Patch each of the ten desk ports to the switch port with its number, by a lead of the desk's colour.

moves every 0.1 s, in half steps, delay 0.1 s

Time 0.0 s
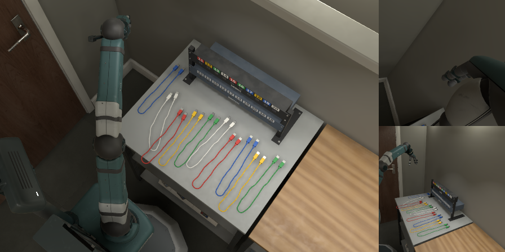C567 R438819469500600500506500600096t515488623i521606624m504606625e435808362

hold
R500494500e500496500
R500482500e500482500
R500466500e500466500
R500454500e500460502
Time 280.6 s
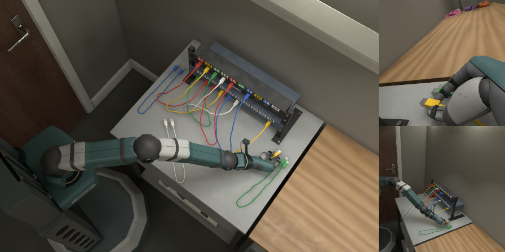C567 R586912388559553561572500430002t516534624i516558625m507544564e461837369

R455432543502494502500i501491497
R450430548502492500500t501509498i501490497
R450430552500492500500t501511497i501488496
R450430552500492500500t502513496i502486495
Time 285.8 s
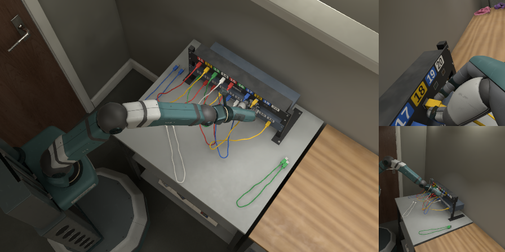C567 R561868425544553573583506445004t515533624i516559626m507545562e438799380

R489502481
R489500485
R495500492498500500500t500501500i500502500m500500502
Rt500501500m500499507
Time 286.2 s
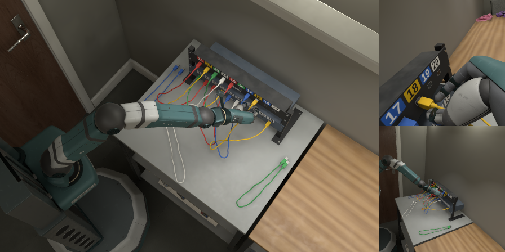C567 R558868422544556570585501447008t515530624i515561626m507545562e437797379

Rm500499505
Rm500499507
Rt500505500i500494500m499500507
hold
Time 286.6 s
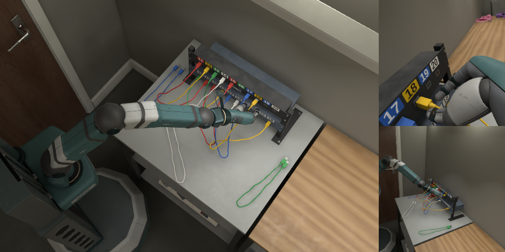C567 R559868422544557570585500447007t515531624i515562626m507543570e437797379

Rt500505500i501494500
Rt500499500i501494500m500500501
Ri501494500
Rt501505499i501495498
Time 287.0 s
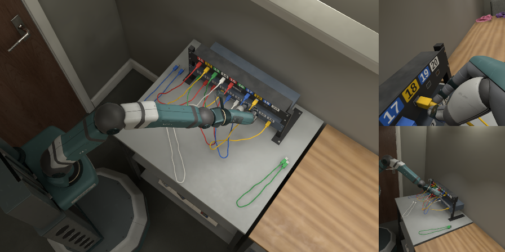C567 R559868422544557570585500447000t515534624i516555626m506544574e437797379

R500500502t501514496i502488495m500500497
Rt502521494i503484493
Rt502522493i503482492m500500497
Rt502525491i502480491m500500497
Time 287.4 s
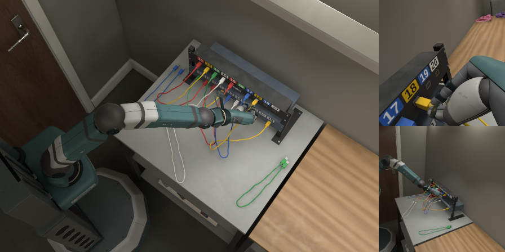C567 R558868422544557570585500447000t515535625i520549625m506544572e437797379

Rt502523492i500483492m500500497
R500502502t503518495i501487495m500500497
Rt503512497i501492497m500500497
Ri500492497m500500499
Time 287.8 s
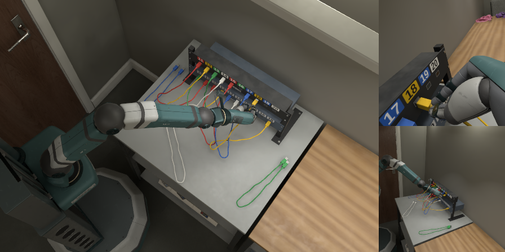C567 R558868422544557570585500447000t513537625i518550625m506544568e437796379

R501502508
R501502514500498500500t503513497i501492497m500500502
R499502518
R502504522500498500500
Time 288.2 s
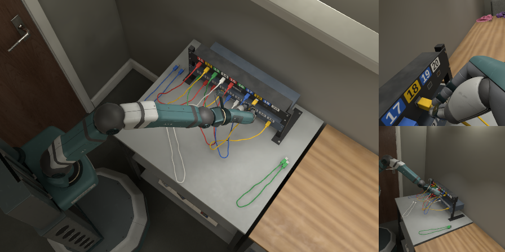C567 R558867422544557570585500447000t513537625i517550625m506544569e437796379

R508504527500496500500t503514497i501491497
R512504531t503515496i502489496
R512506533
Rt503516495i502486495m500500499
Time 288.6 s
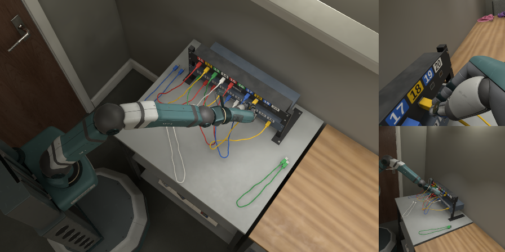C567 R559867423543557570585500448000t513539626i517551625m506544569e437797380

Rt503517494i502485494
hold
Rt503518494i502482493m500500499
hold
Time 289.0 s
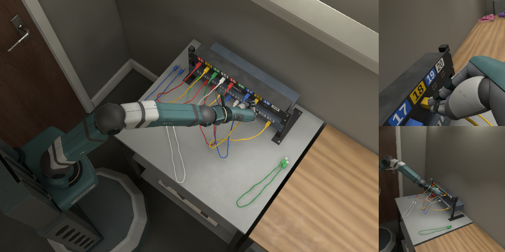C567 R559867425543556571586500448000t512545623i522541622m506544568e437797380

R509510509t506511496m500500498
R508506501t508510497i501496498
R504500496t508512496i501495497
R504502494i501494497
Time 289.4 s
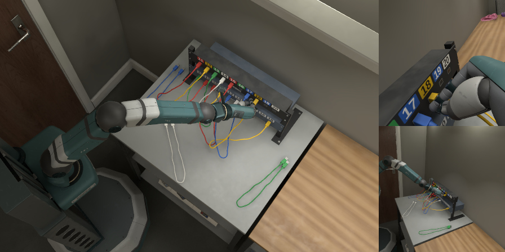C567 R559868428542557571586500449000t508545623i519539621m506544566e438798381

R504502496t508514495i501493496
R504502496500500500500t508516494i501493496
R504502498t507508498i501501500m500500497
Rt506503500i500506503
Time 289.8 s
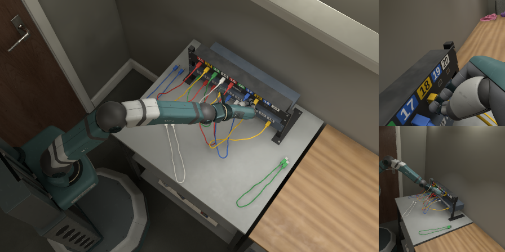C567 R559868427542557571586500449000t508544623i519538620m506544566e438798381

R503500492t505502500i500507503m500501499
R499502482500502500500t505497500i500511504m500500503
R498502474500504500500t504490500i499518504m500500506
R500500478t504487501i499525505m500500506
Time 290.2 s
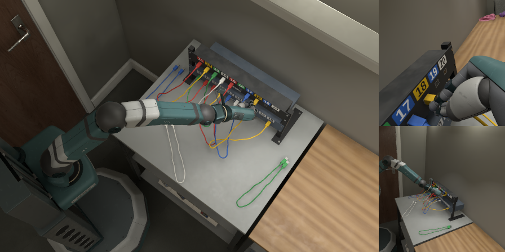C567 R559868424543557570585500447000t509542623i519540622m506544567e437797380

R501498488t505487501i499525504m500500506
R497496490i498524504m500500505
R493494481500502500500t502497500i496522504
R486480475500504500500i497508501
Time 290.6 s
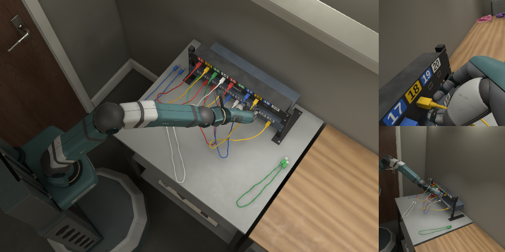C567 R558867422544557570585500447009t513530624i518564625m506544573e436796379

R483470463500504502500i499499500
R496470444500508504500t501500500i500496500
R512474423500512504500
R523476408502516506500i499498500
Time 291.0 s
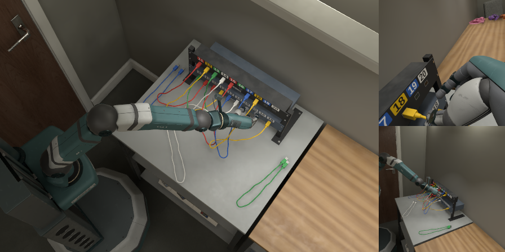C567 R557861412546557567582501443011t514529624i516566626m506544574e432792376

R525476404502518506500
R528478402502518506500
R525478406502516506500
R520482421500514506500
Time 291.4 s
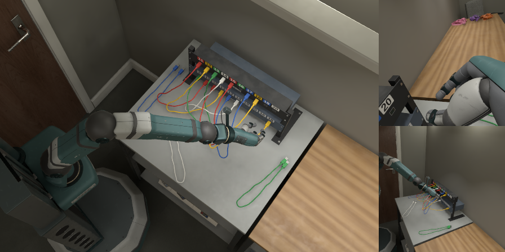C567 R562857393552559562574506433010t514529624i515565626m506544574e432791370

R517486439500510504500
R513490455500508502500
R508494469500506502500
R503496482
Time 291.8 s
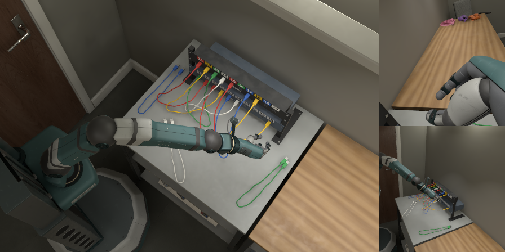C567 R565854381554560559569508428010t514529624i515565626m506544574e433791366

hold
hold
R508522495
R519546491500502498500
